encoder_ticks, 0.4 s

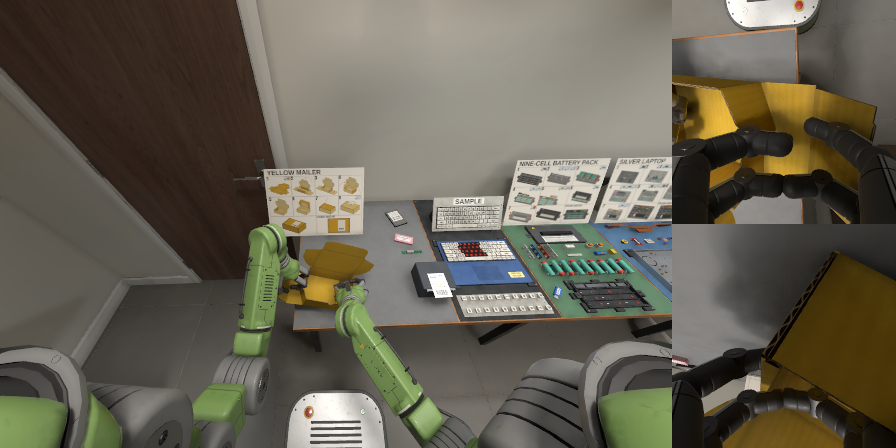R joints -34 -24 23 93 130 67 103, 488 -56 37, 73 -4 -68, -12 97 -19, 8, tips 19 -12 131, 18 12 130, -18 4 131, -18 -7 130. L joints -4 -6 32 90 123 154 29, 459 138 101, 0 -13 -99, 6 99 -13, 10, tips 19 24 146, 18 -2 116, -18 -7 119, -18 7 119. Torso joints 786. Base. Camera 108 -1 811, 66 -1 -75, -1 -100 0
1660,1773,2314,3111,3526,2806,3222,8,19,-12,131,18,12,130,-18,4,131,-18,-7,130,2004,1980,2414,3066,3452,3798,2380,10,19,24,146,18,-2,116,-18,-7,119,-18,7,119,786,0,0,2048

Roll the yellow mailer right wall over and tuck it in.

1663,1777,2310,3103,3532,2802,3223,0,19,-9,130,18,9,128,-18,-1,128,-18,-2,129,2004,1982,2414,3065,3451,3799,2379,73,19,58,147,18,-32,131,-18,-32,131,-18,32,131,786,0,0,2048
